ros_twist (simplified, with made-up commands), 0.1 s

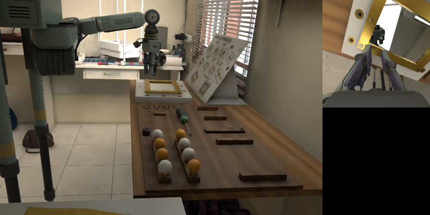R 532 420 93, 0 0 -100, 42 -91 0, 20. Base. Camera 493 -881 366, 7 94 -33, 100 -6 5

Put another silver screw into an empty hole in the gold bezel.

twist: {linear: {x: 0.075, y: -0.212, z: 0.000}, angular: {x: 0.02, y: 0.01, z: 0.47}}
gripper: {position: 0.020}
cmd_vel: {linear: {x: 0.000, y: 0.000}, angular: {z: 0.00}}
